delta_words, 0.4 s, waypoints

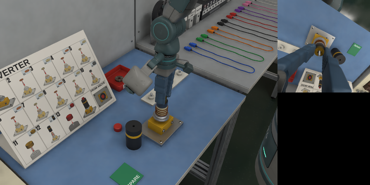R 76 600 694, -3 100 -6, -49 -7 -87, 26. Base. Camera 748, 0 64 77, 100 -1 0

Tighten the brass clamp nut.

R left 7 away 10 cw 54 tipleft 1 close 10 B500500500
